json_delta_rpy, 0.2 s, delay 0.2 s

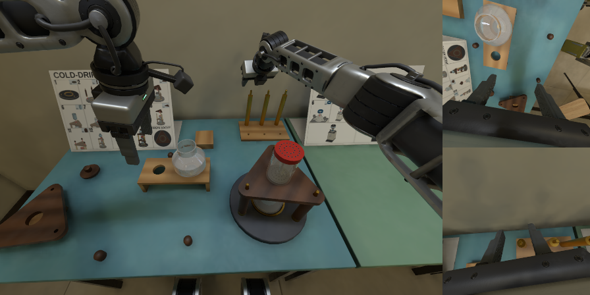R 746 -114 211, 66 11 -74, 17 -99 0, 45. L 358 163 263, 0 17 -98, -100 -1 0, 74. Base. Head 0 46. Camera 120 0 496, 69 0 -72, 0 -100 0

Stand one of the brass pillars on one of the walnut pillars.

{"right": {"position": {"x": 0.0, "y": -0.3, "z": -21.1}}}
